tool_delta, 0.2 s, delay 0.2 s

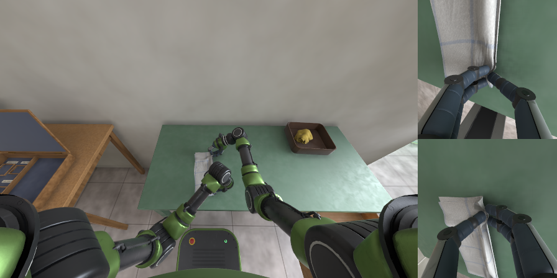R 30 793 495, -34 94 -1, 94 34 2, 0, tips 0 -10 145, 12 5 147, -12 5 147. L 35 792 256, -35 94 0, 94 35 2, 0, tips 0 8 146, 12 -5 148, -12 -5 147. Base. Head 0 52. Camera 1636, 0 79 62, 100 0 0

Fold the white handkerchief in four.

R500511454500500500511t500491500i500513500m500513499 L501505456499500499563t500541501i500460500m500457501 B500500500
